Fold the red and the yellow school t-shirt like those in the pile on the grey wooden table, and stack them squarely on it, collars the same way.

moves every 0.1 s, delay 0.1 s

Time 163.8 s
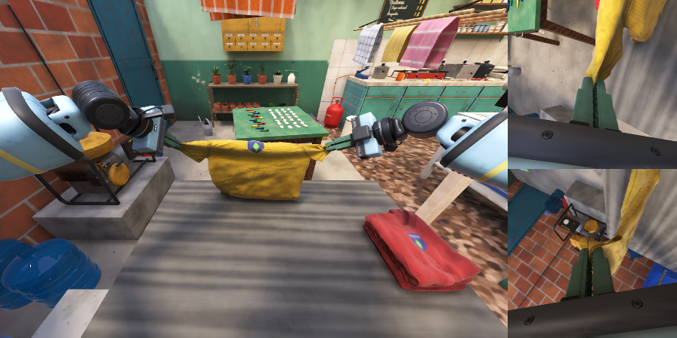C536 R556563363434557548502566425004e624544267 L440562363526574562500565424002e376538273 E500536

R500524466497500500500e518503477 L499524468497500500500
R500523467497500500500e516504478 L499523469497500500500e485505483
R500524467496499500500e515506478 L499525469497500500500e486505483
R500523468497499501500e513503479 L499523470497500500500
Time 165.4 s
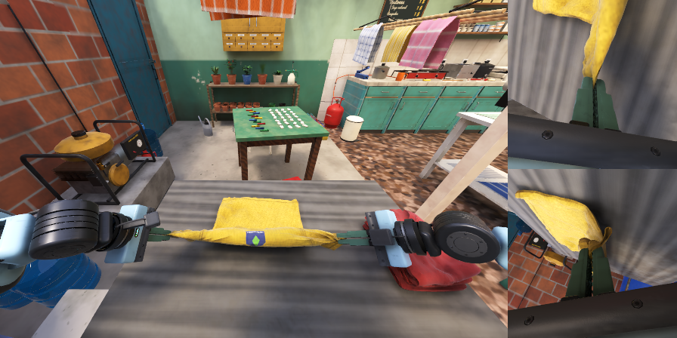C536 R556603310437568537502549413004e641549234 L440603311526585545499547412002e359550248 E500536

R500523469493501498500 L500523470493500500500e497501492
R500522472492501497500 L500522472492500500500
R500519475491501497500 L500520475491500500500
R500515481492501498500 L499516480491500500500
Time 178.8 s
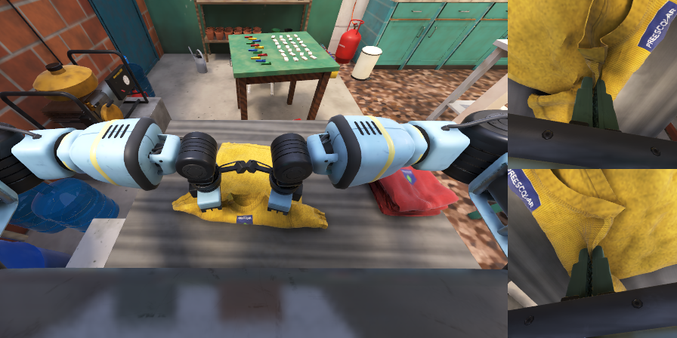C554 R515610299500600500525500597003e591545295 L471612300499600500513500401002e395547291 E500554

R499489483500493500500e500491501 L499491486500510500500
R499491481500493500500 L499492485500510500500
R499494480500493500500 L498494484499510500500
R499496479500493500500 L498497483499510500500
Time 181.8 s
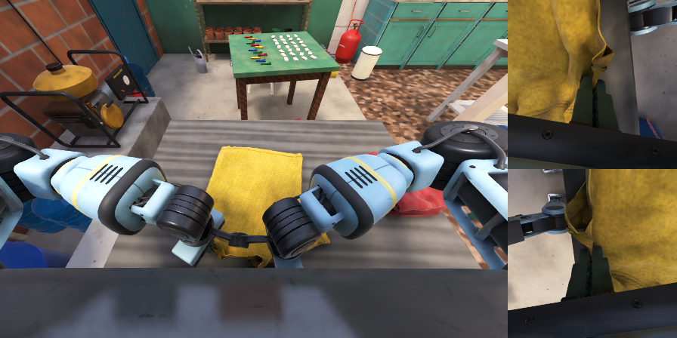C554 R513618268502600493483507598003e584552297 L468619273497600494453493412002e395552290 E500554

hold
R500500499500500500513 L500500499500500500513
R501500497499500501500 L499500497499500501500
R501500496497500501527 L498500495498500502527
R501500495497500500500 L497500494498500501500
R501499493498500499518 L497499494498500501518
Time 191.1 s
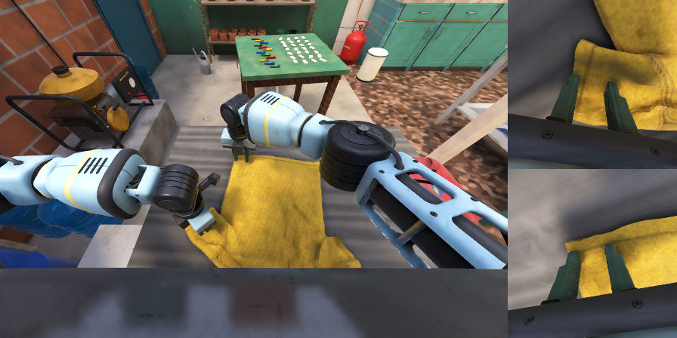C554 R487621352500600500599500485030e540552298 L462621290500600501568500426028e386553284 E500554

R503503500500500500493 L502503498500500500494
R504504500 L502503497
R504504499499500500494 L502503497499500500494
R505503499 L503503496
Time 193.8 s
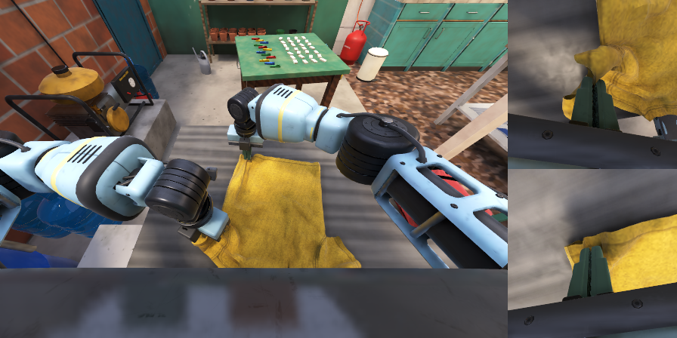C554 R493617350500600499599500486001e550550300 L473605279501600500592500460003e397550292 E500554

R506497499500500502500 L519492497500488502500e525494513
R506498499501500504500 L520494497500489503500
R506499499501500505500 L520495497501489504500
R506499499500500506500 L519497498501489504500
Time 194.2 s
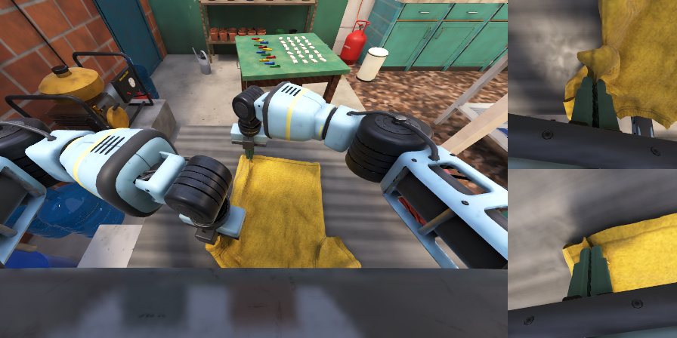C554 R495615350496600500599504486001e557550300 L481602278497600500597503476003e409549297 E500554

R505499499500500506500 L517498498501490504500
R505499499501500504500 L514499498501492503500
R504500499501500503500 L511500498501494503500
L506501499500496502500
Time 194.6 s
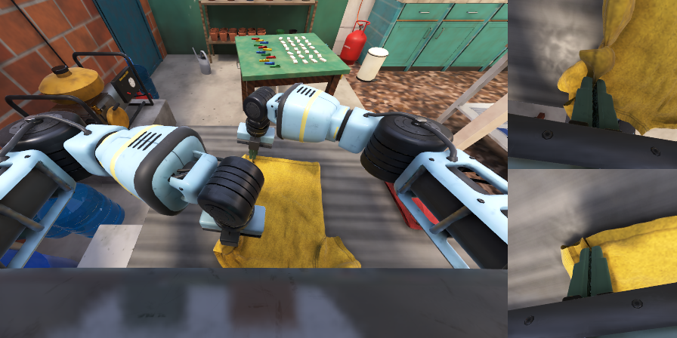C554 R497615350489599501598511486001e563551300 L487601277491600501599509490003e419549300 E500554

hold
hold
hold
hold
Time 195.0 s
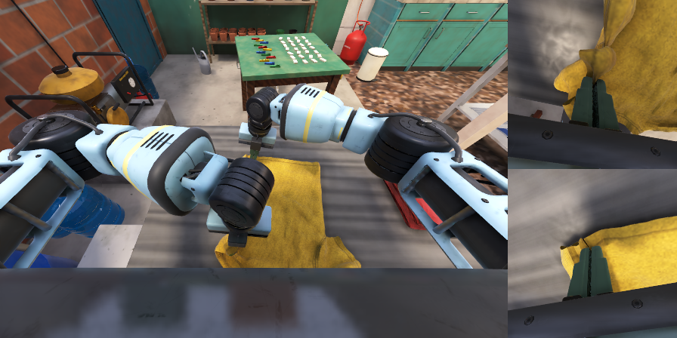C554 R498615350488599501598512486001e564551300 L488601277490599501599510492003e421549300 E500554

hold
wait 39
R501500500500500501500 L506499499500497501500
R503500500500500502500 L512500498500493503500
R506500499501501504500 L516502498500490504500e525492504
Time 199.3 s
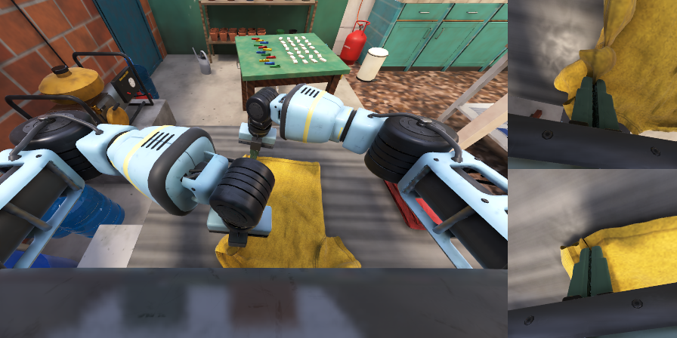C554 R498615350487599501598513486001e565551300 L490601277489599500599511495003e424549300 E500554

R509499499501501506500 L518505498500489505500e526486505
R511499498501500507500 L518508498500488505500e527491503
R512499498501500508500 L517510497500488505500e527502500
R513500498501500509500 L516512498499487505500
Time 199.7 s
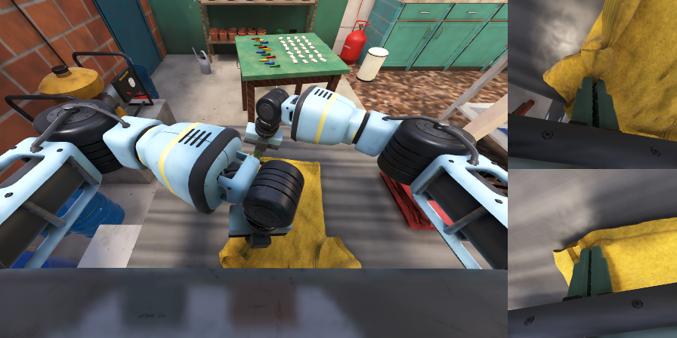C554 R502614349479598503597522485001e575553299 L497604276482598498598519511003e436546301 E500554

R513502498501500509500 L514513498499487505500
R513504497501500509500 L512514498499488505500
R512504498501500509500 L510514498499488505500
R511505498501500507500 L507515499498489505500
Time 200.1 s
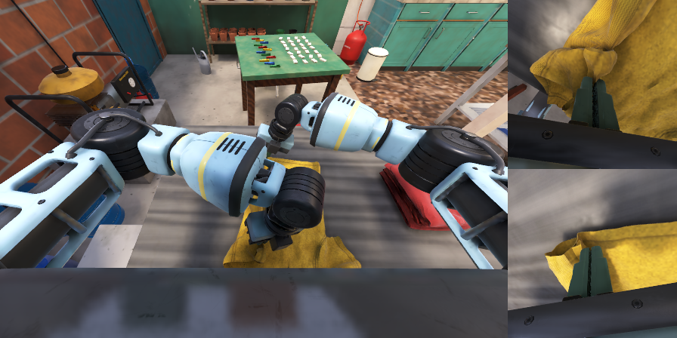C554 R508615348466594505593535486001e586557295 L503609275475596492592526528003e444550300 E500554

R509503499501500506500e516503494 L505515500498489504500
R506503499500500505500 L503514499499490503500
R504502499 L501512499499491503500
R501501499500500501500 L500506500499495502500
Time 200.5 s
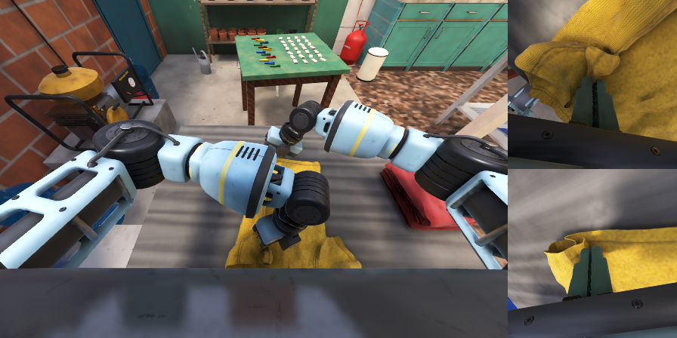C554 R511617348458591506590542486001e591558293 L505615274471595486585533541003e447554299 E500554

L500502500
hold
hold
R505500500500499500500 L503501500
R510500499 L506501499500499501500
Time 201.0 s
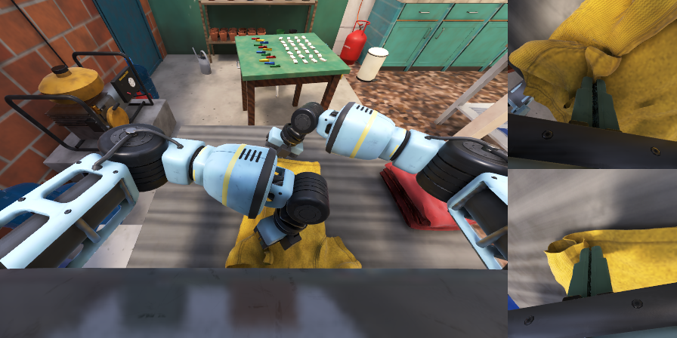C554 R511617347458591506590542486001e592558292 L505616274470594484584534543003e447555299 E500554

R513501499 L507502499
R512501498 L506501500
R509501499 L503501501
R505501499 L502500500
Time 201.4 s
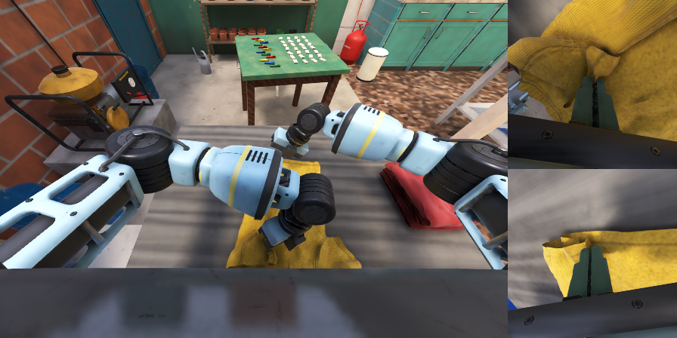C554 R516617347458591506590542487001e595558291 L508617274469594484583535544003e450555298 E500554

R503501500
hold
hold
hold
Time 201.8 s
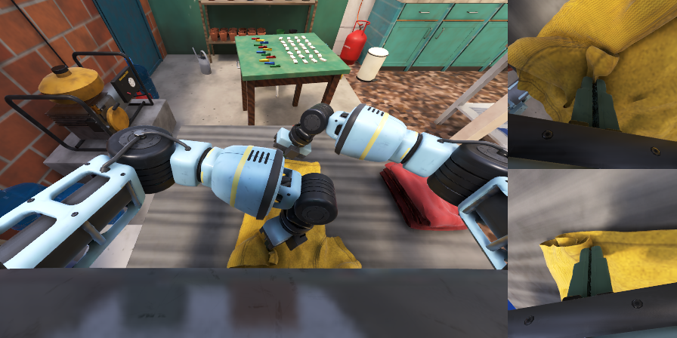C554 R518617347458591506590542487001e596558290 L508617274469594484583535544003e450555298 E500554

hold
R502500499501500500513 L502499501500500499511
R505499498501500500527 L504498503500500499525
R507497498 L506497504
R508495499500500500516 L507496503500500500518
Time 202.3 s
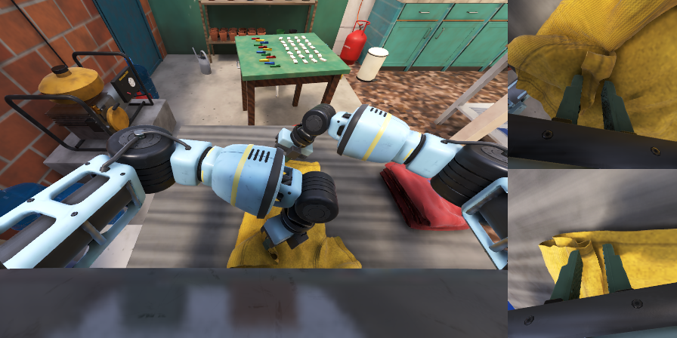C554 R519617346458591507590542487028e598558290 L510616275470594484583534544028e451555298 E500554

R508495499 L507495504
R508495499500500500512 L507495504500500500512
R507493499 L507494504
R507493499 L506494503
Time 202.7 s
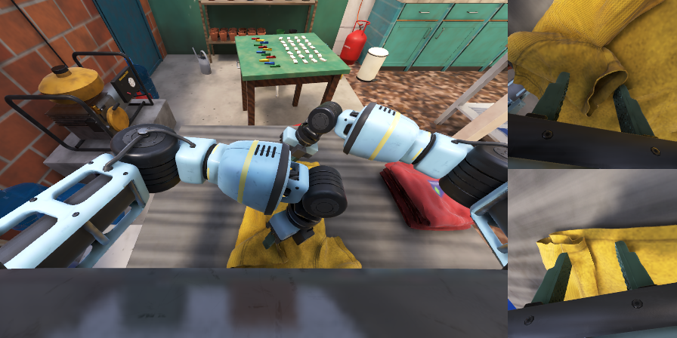C554 R523614346458591507590542487054e601557288 L513614277470594484583534544053e453554298 E500554

R504495499 L503496502
L501499500
hold
hold
hold
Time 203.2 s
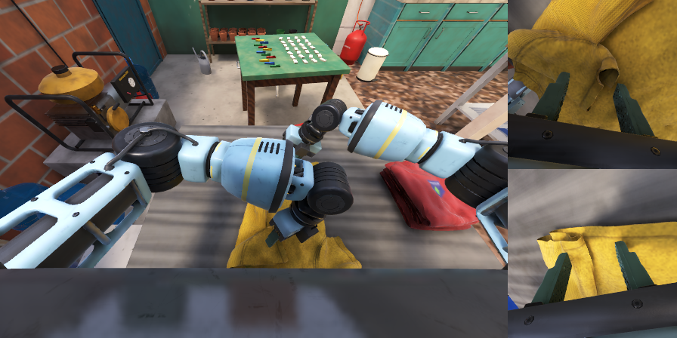C554 R524613346458591507590542487054e602556288 L514613277470594484583534544053e454553298 E500554

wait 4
R501494500499499498500 L500493501501502499500
R504487499499498496497 L500484502502504497497e496487503
R508479498499497493500 L498476504503506495500e491482505
R512476495499496491497 L495471506503508493497e486481506
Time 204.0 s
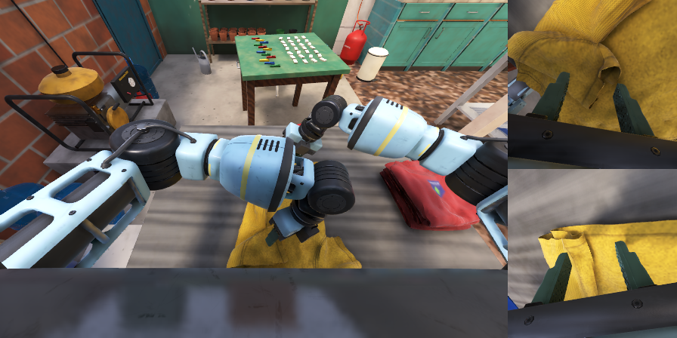C554 R525609345462592505591539489051e601553289 L514609278472595487586530541050e452549299 E500554

R516477492499495491500 L490473510502510493500
R521481489499493492497 L483477514502511493497
R525484485500491493500e514484494 L474482517502511494500
R526486481500491493500 L466484520501511494500
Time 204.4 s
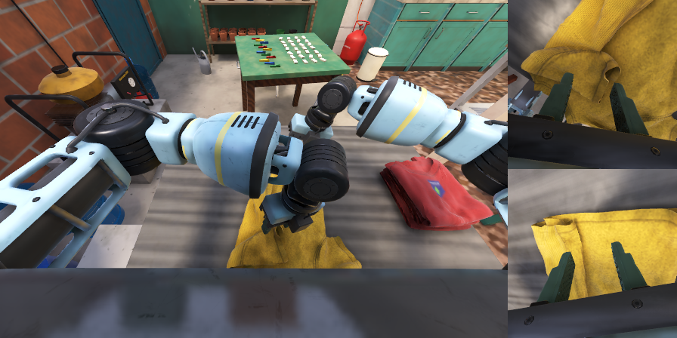C554 R533600341473596501596527497046e605546288 L508598283481598494594519528045e440543302 E500554

R526489476500492493500 L462487523501511494500
R525491474500491493496 L460489526501512494496
R520493472500491493500 L463491526501511494500
R515494470500490494500 L466493526501510495500
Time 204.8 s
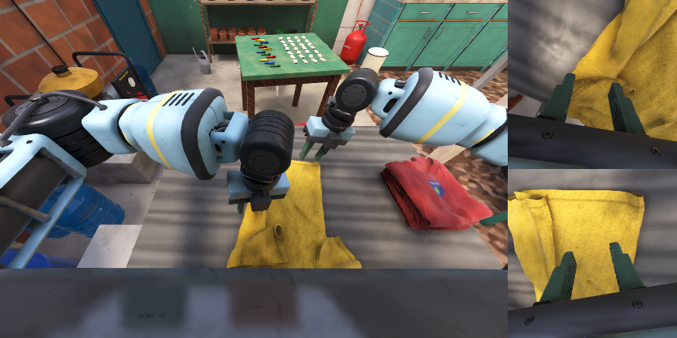C554 R543595331483599499598517510042e613542282 L492592293490600498599510512041e418541300 E500554

R511495467500490494500 L470495526501509496500
R509495465500489495497e514492488 L472496527500509497497
R508496461501489495500 L473496528500509498500
R507496457501489495500 L474496529500508498500
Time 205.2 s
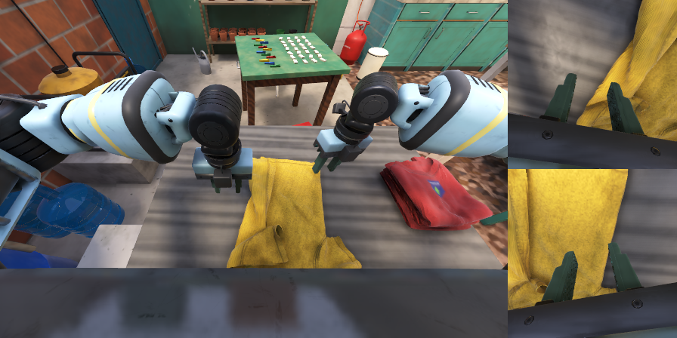C554 R548593317492600498596508525039e619539277 L479590304496600500600504498038e403540296 E500554

R505498457500490495500 L477497528500508498500e479496491
R503498461500491496500 L480498526500507498500
R502499469500493497500 L485499520500505499500
R501499478500495498497 L490500513500503499497
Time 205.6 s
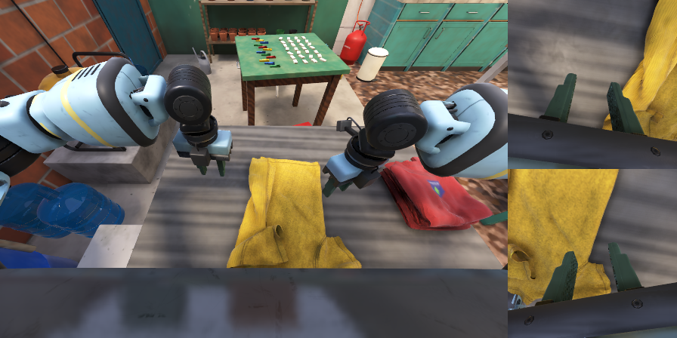C554 R550592299499600500592501539039e623539273 L470589316499600500599501488038e396539293 E500554

R501500489 L496500507500502500500
hold
hold
hold
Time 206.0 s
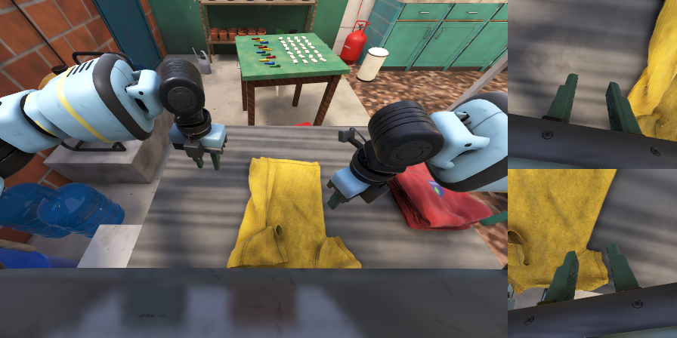C554 R550592295500600500591500541036e624539273 L468589319500600500599500485035e396539292 E500554

R499500500
hold
hold
hold
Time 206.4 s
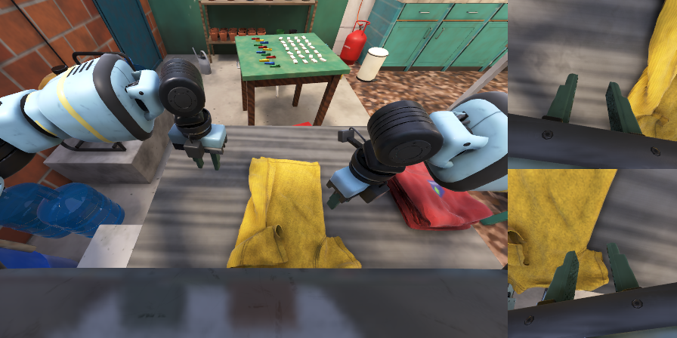C554 R550592295500600499591500541036e624539273 L468589319500600500599500485035e396539292 E500554

B500498500
B499493500
B499486500
B499480499
B499474499
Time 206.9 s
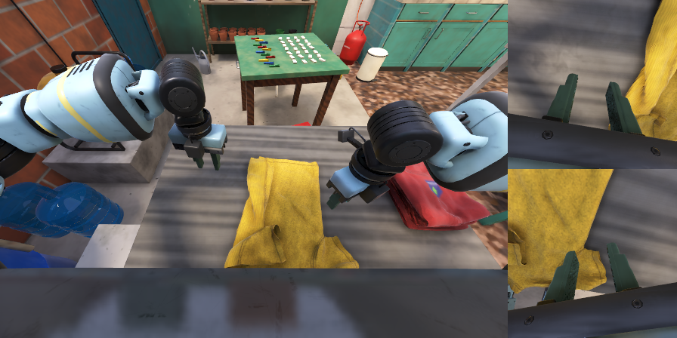C554 R550592295500600499591500541036e625539273 L468589319500600500599500485035e398539293 E500554

B498469499
B498467500
B498466499
B498467499
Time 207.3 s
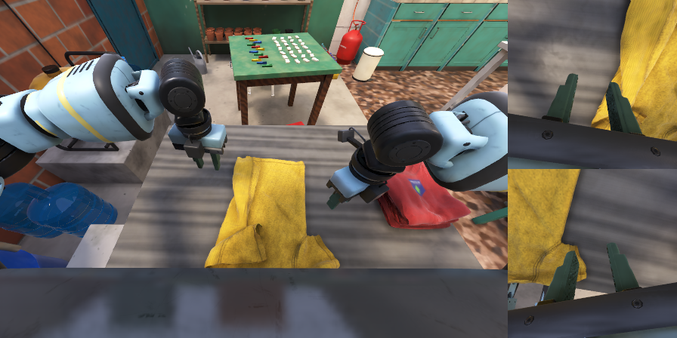C554 R550592295500600499591500541036e625539273 L468589319500600500599500485035e398539292 E500554

B498469499
B499473500
B499478500
B499485500
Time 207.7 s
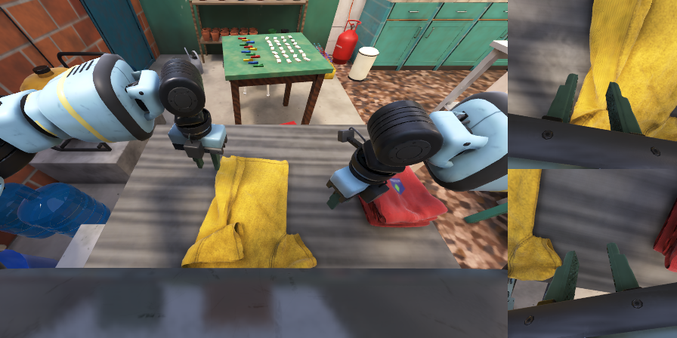C554 R550592296500600500591500541036e624539273 L468589319499600500599501485035e396539292 E500554

B499492499
hold
hold
hold
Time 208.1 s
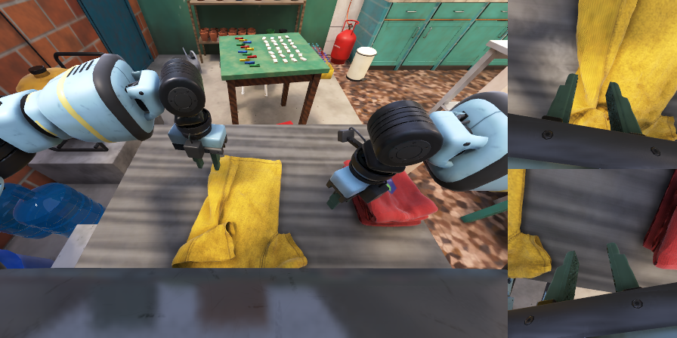C554 R550592295500600499591500541036e623539273 L468589319499600500599501485035e396539292 E500554

hold
hold
hold
hold
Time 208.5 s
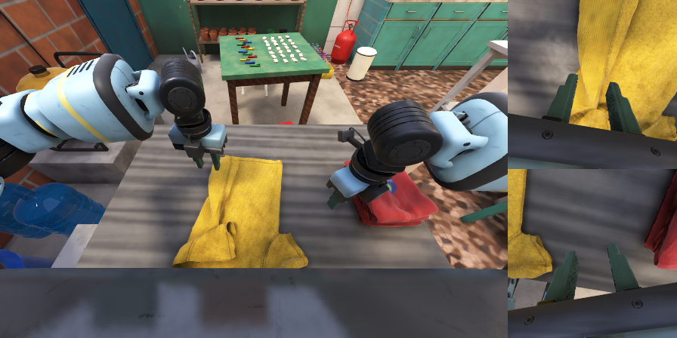C554 R550592295500600499591500541036e624539273 L468589319500600500599500485035e396539292 E500554

R497500497 L505501504
R494501494 L511502508
R491503490 L519505514500500501500
R488504486500499500500 L526507518
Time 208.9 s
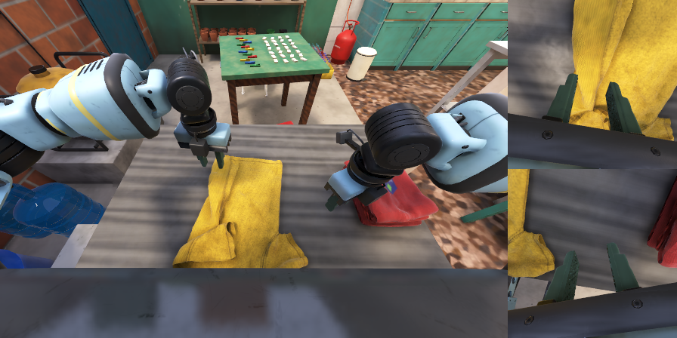C554 R548592293500600500591500541036e622539274 L472590322499600500599501485035e401540295 E500554

R485506484 L531509521
R483508482500499500497 L534510523501500501497
R482509482500499500500 L535511522
R483509483 L536512520501499501500
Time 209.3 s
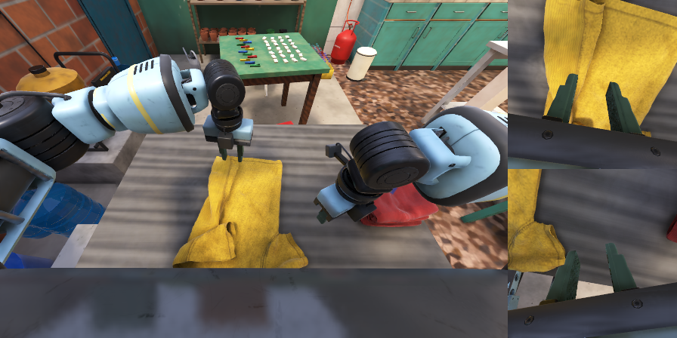C554 R540595286500600500590500543033e617541279 L487594331498600500599502485032e417542300 E500554

R483510483500499500500 L536514519e542502506
R483511484 L536514518
R482513484500499500500 L539514518501500501500
R482514484500499500497 L541516518
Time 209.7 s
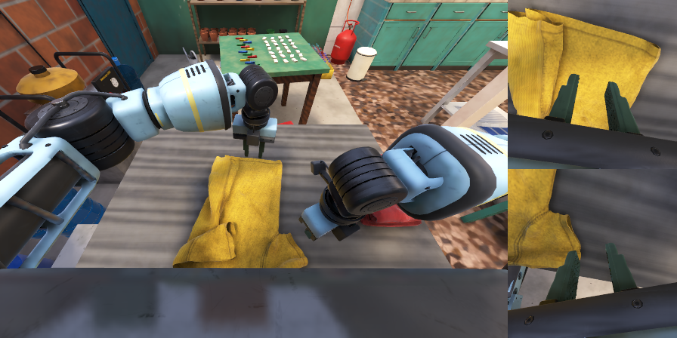C554 R533601279501600500590499544033e609546285 L502600339496600500599504486032e437544302 E500554

R482515484500499501500 L542517517501500501500
R483517485e480513510 L538519514501500501500
R486520488500499500500e483512509 L529521509
R490521492 L519521506
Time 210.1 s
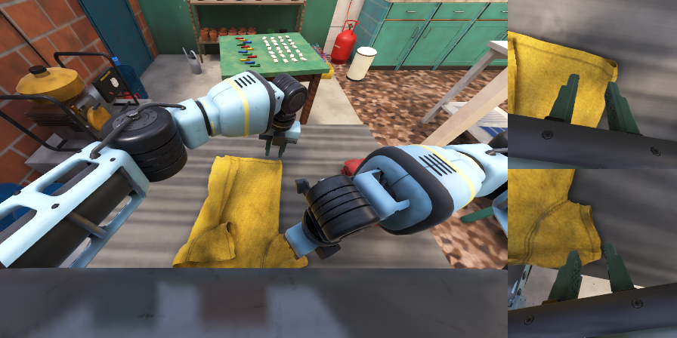C554 R525608273500600500589500545030e600551290 L518608344494600500599506486032e460547297 E500554

R494519496 L509519503501500500500
R497515498 L504516501
R498509499 L501510501
hold
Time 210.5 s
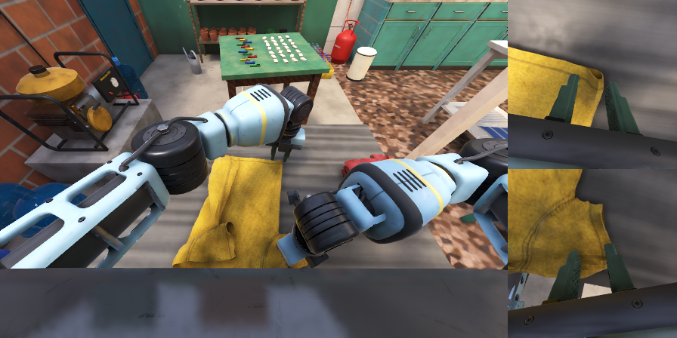C554 R524614272500600500589499545030e598556290 L521615345494600501599506486032e465550295 E500554

hold
hold
R500501500 L500501499
R500503500 L500503498
R499506499 L499506498
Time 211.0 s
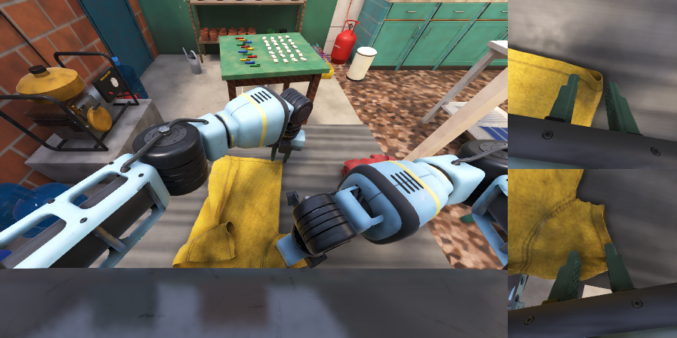C554 R523615272500600500589500545030e598556290 L521616345494600501599506486032e465551295 E500554

R499508499500499501500 L499508497
R498508500 L500509496
R499508500 L500508496499500501500
R499506500499500500500 L499507497
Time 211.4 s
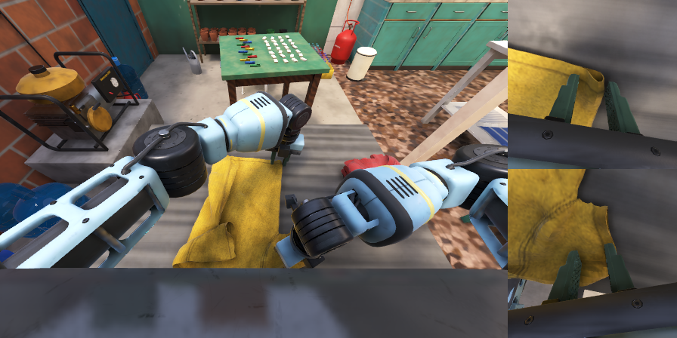C554 R523618271500600500589500546030e598558289 L520619343494600501599506486032e465553295 E500554

R499504499 L500505498
R499502500
R500501500 L500500500500500500497
L500500500500500500509
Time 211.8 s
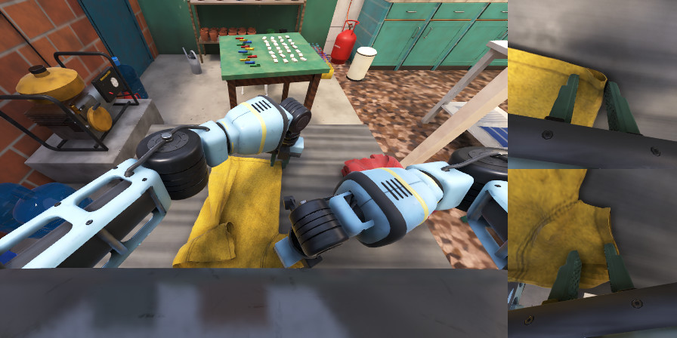C554 R523620271500600499589501546030e598559289 L520620343494600500599506486029e465553294 E500554

hold
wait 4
R500501500 L500501500
R500503500 L500503500
R500503500 L499504500
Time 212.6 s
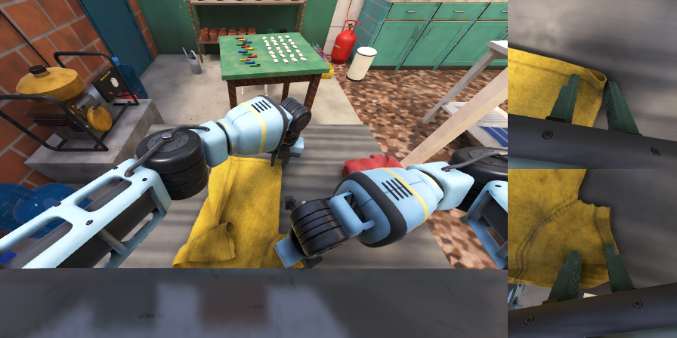C554 R523620271500600499589501546030e598559289 L520621343494600500599506486031e465554294 E500554

R500503500 L500504500
R500503500 L500503500
R500503500 L500504500
hold
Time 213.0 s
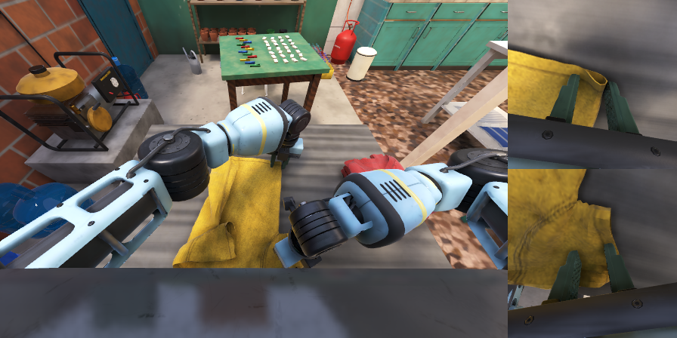C554 R523621271500600500589500546030e598560289 L520622343494600500599506486031e465554294 E500554

R499503499500500500494 L499503500500500500493
R498503499 L497503501
R497502498500500500490 L495503501500500500494
R496502498 L494503501
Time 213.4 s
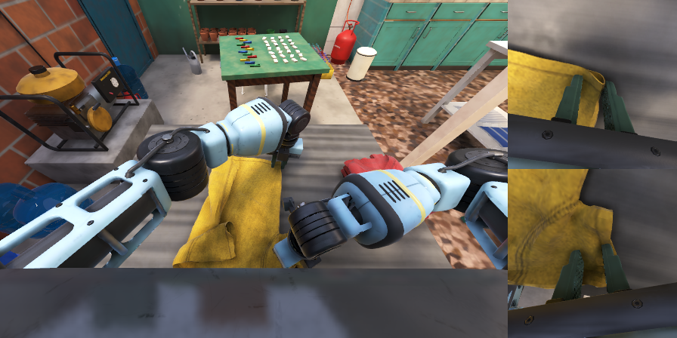C554 R522621271500600500589500546019e597560290 L520622343494600501599506486019e464554295 E500554

R496503498499500501492 L495503501500500500493
R496502499 L495503501
R497502499500500500497 L496503501500500500496
R497503498500500500500 L495503501
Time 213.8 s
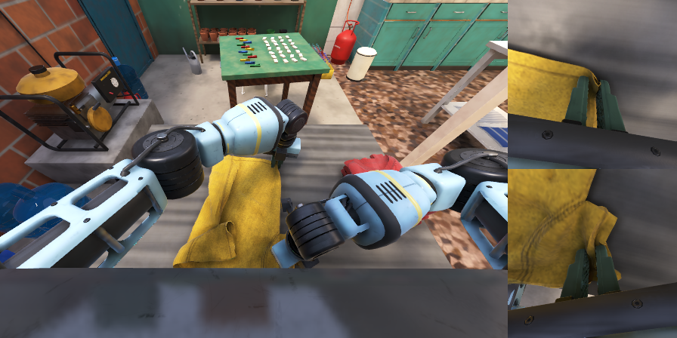C554 R521621271499600500589501546007e595561290 L518622343494600501599506486006e461554296 E500554

R497503498500500500495 L496503500499500500495
R498502499
L498503500
hold
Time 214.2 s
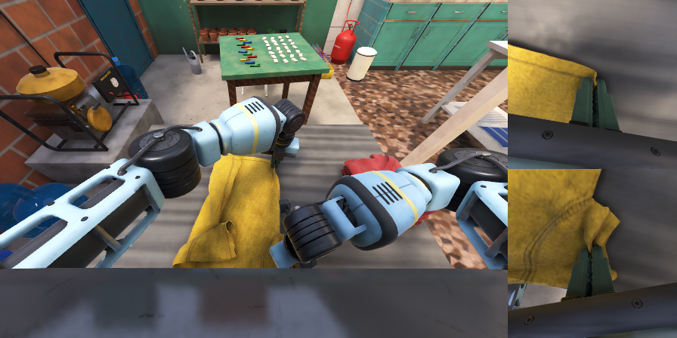C554 R520621270500600500589500546003e594561291 L517622343494600501599506486003e461555296 E500554

R499503500
L499504500
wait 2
R499498500499503501500 L499502500500499497500
R499494500499505501500 L499500500499499494500
R498490501500506500500 L498498500
R497486501500507499500 L498496500
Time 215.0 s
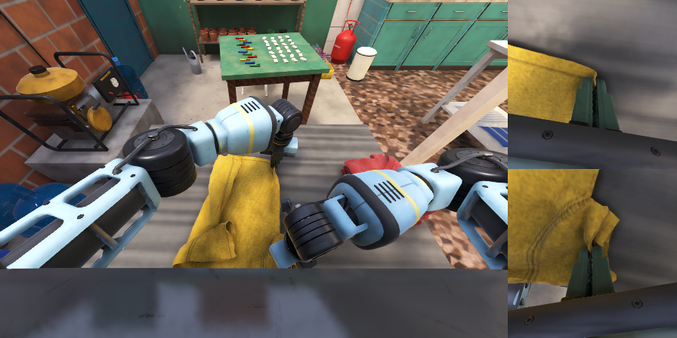C554 R520619270499600499591501541003e595560290 L517621343499600500599501487003e457555297 E500554

R495484502500509500500 L498494501
R494484503500510500500 L497493501
R492483503500510500500 L496493501
R490483503500510499500 L496493501
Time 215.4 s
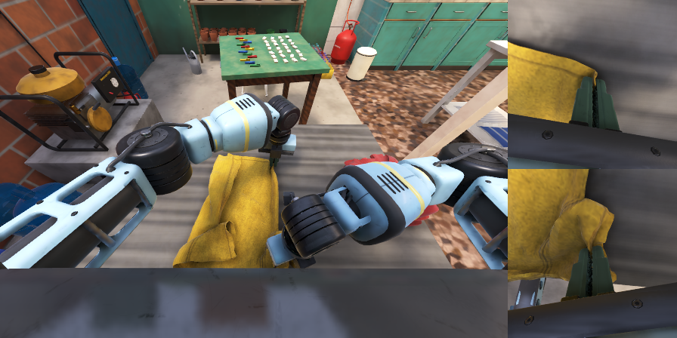C554 R518612271499600500596501529003e592558292 L516619343499600500599501487003e455554298 E500554

R487484503500510500500 L495494500
R486486504500511500500 L494494500
R484487504500511500500 L493495501
R483488504500510500500 L493495501500500499500
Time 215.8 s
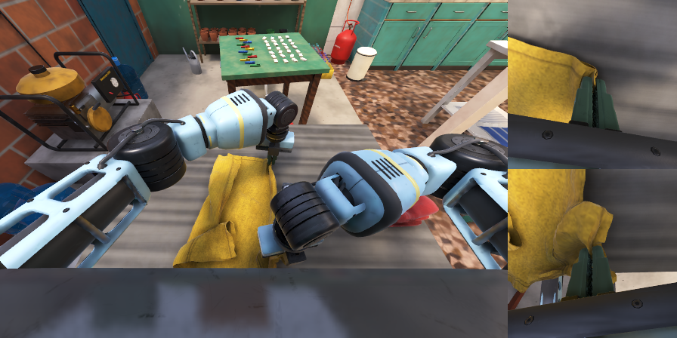C554 R512605272499600500599501514003e585556295 L513616344499600500599501486003e452553299 E500554

R482490504500510499500e478493507 L492496501
R480491503500511498500e477493508 L491496501500500498500
R479493503500511497500 L491497501499500496500
R479495503500511496500 L491498502499500494500
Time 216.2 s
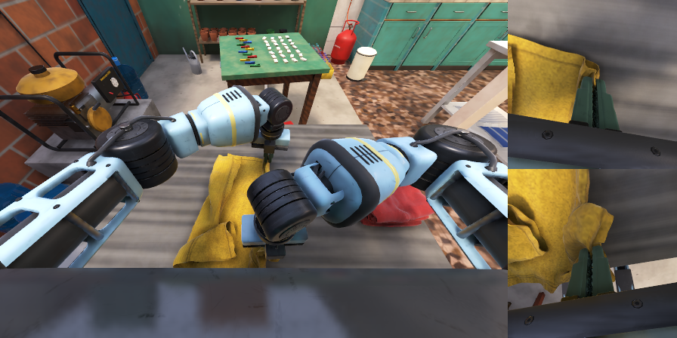C554 R504601274501600499600499498003e574553299 L510614344501600500599499486003e446553300 E500554

R479497503500510496500 L492499501499500493500
R479498504500510496500e471489504 L491499501499500493500
R479500504500510495500e473482505 L491499501499500493500
R479502503499511495500e472488502 L491500501499500494500
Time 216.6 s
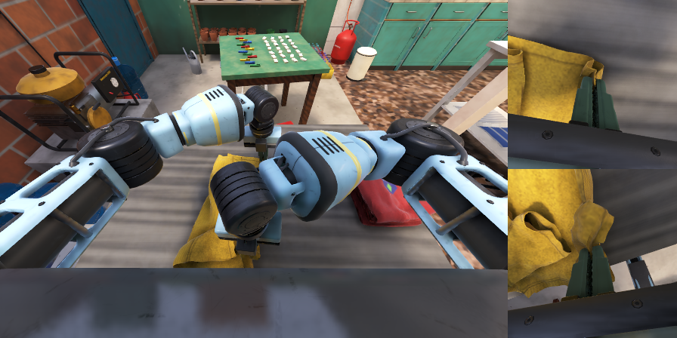C554 R495600275507600498598492483003e562549301 L506613345511599499598489487003e437554300 E500554

R480504503499511496500e475497500 L492501501499500494500
R481505503499511496500 L492502501499500493500
R482507503499511496500 L492503501499500493500
R482509503499511496500 L492502502499500493500
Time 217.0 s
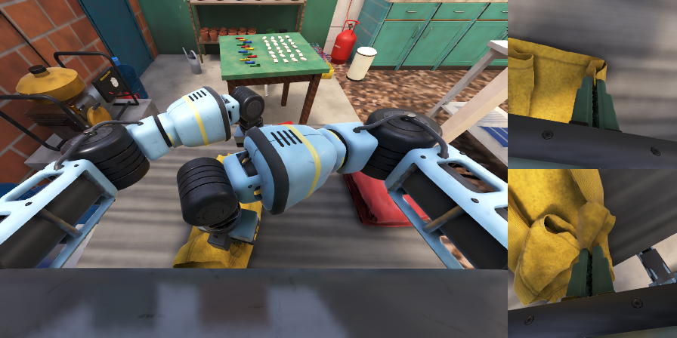C554 R486601276514599494594485468003e552549300 L502614345520598497597480487003e429557299 E500554

R483511502498511496500 L493504501499500493500
R485512502498511495500 L494505500499500493500
R488512502498511496500 L495504501499500493500e488504497
R490513502498510496500 L496504501499500493500
